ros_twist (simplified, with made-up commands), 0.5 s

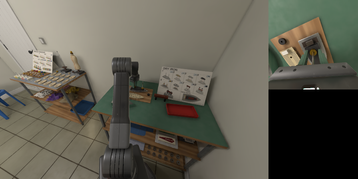R 678 -256 60, 0 0 -100, 64 -77 0, 34. Camera -84 -26 603, 77 -23 -60, -28 -96 0

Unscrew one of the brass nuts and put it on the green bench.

twist: {linear: {x: -0.001, y: 0.000, z: 0.000}, angular: {x: 0.00, y: 0.00, z: -2.10}}
gripper: {position: 0.034}
